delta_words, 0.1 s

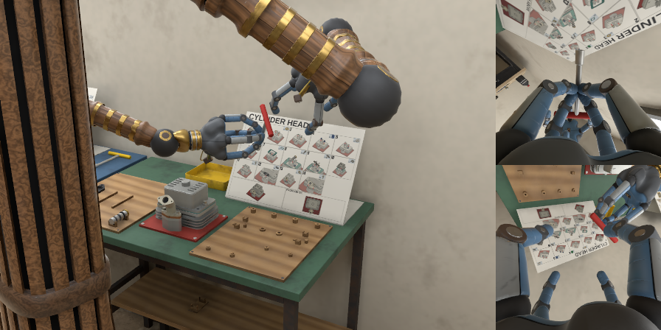R 150 439 1561, -21 79 58, -21 -61 76, 130, tips 0 -75 179, 75 0 179, 0 75 179, -75 0 179. L 32 550 1658, 96 1 28, -28 17 95, 5, tips 0 11 175, 12 -2 176, 3 -13 176, -11 2 175. Base. Camera 807, 0 36 93, 100 0 0

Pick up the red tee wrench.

R left 37 down 4 away 17 tipaway 1 close 1t500500500i500500500m500500500r499500500 L left 1 up 1 close 5t502480486i469518474m486532474r526481479 B500500500
